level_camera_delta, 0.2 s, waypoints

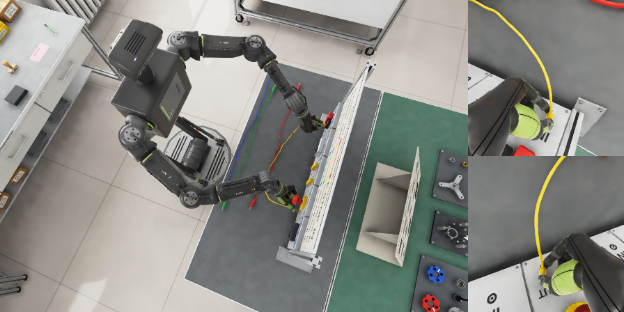R 172 1216 142, 55 37 -75, 25 78 58, 0, tips 11 37 124, 16 57 126, 7 45 64, -10 43 57, -22 41 52. L 319 1214 541, 88 45 14, 26 -72 65, 0, tips 11 -37 124, 17 -57 127, 7 -45 63, -10 -43 56, -22 -41 51. Base. Camera 1290, -7 95 30, 100 7 0

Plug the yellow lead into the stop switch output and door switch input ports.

R503501497500500499500t505528487i505472487m500500500r500500500l500501499 L503501498500501499500t506472487i504529486m500500501r500500500l500500500 B500500500
